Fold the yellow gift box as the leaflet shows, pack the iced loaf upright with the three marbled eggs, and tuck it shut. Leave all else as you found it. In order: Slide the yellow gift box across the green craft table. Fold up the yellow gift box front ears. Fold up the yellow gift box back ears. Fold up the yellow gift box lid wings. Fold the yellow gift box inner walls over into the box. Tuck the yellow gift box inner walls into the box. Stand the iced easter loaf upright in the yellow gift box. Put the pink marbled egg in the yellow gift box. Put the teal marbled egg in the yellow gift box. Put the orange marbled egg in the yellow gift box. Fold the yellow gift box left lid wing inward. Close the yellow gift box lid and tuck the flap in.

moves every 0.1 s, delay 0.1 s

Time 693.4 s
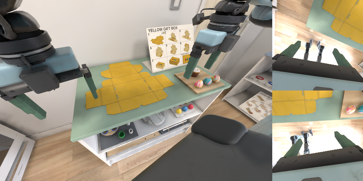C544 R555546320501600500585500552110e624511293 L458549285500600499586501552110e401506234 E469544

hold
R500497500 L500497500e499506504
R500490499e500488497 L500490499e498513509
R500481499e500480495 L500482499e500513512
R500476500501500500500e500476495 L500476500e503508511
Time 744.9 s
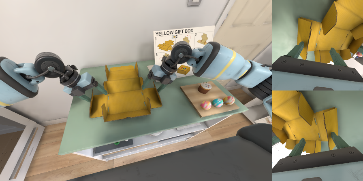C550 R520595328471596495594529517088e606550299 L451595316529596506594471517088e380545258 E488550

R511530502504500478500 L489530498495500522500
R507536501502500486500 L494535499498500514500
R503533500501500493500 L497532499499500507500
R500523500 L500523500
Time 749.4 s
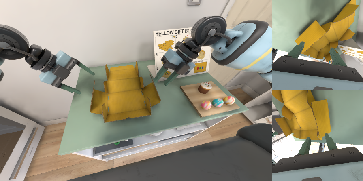C550 R525572318463592493591538517041e614543295 L447571319540590520550461577080e376536253 E488550

R490503479503500484479 L509503518483472511491
R487507478502500484500 L512507522482473511500
R484510478502500485483 L513509524483473511490
R484516479502500486500e468492516 L513512523483474512500
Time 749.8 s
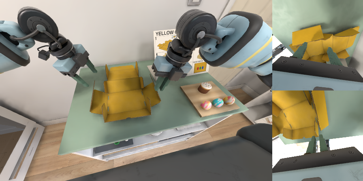C550 R520573308486599498597514517006e601539303 L451572328517598507516490598062e393530269 E488550

R487522482502500488500 L513515522484476511500
R493524489501500493500 L510524516489482508500
R497523496 L506534508493490505500
R499514500 L502524503497496502500
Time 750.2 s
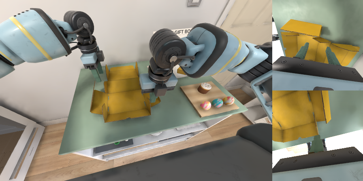C550 R516583302500600500598499517000e592541306 L456582336503599489484511598059e411532279 E488550

R500505500 L500509501500499500497
L499501500501500500497
L500500500500500500497
L500500500500500500500
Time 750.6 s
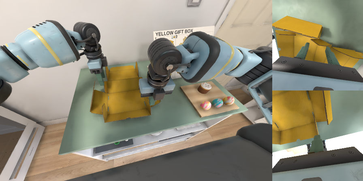C550 R516586302500600500598500517000e593542306 L456586337502599488482512598056e411534279 E488550

L500500500
hold
hold
hold
R501508498 L499507501
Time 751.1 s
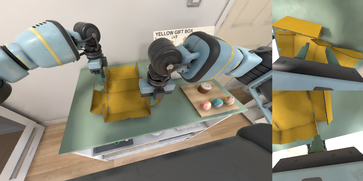C550 R516586302500600500598500518000e593542306 L456586337502599488482512598056e411534279 E488550

R501515496 L498515502
R502515496 L498516502
R501512498 L499512501
R499507506 L501506494
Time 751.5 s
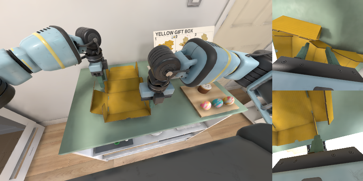C550 R516591301500600500598500517000e594545306 L456591337502599488482512598056e411537279 E488550

R498502514 L502501486
R497499516 L503499483
R497501515 L503500484
R497503515 L504502485
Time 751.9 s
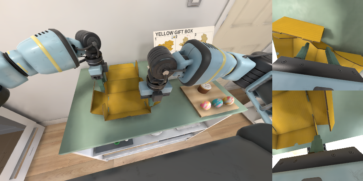C550 R515592307500600500598500518000e593545306 L457591332502599489482511598056e406536278 E488550

R497504515 L504504485e492497496
R497505514 L504506485
R497507514 L504507485
R497509514 L503509485499500500500
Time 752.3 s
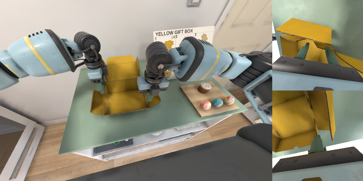C550 R514592313500600500598500518000e591545307 L458591326502599489482511598056e403535276 E488550

R497510513 L503511486501500500500
R497511512 L503513487502500500500
R498512510 L503514488503500501500
R499510506 L502513493504500501500
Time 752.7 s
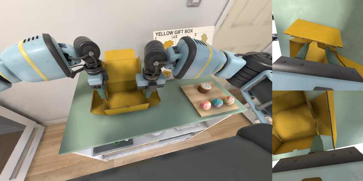C550 R513593318500600501598500518000e589546308 L460593320502600494482507598056e399535274 E488550

R500509502 L501512498505501501500
L500512500503501501500
L500513499
L500513499499500500503
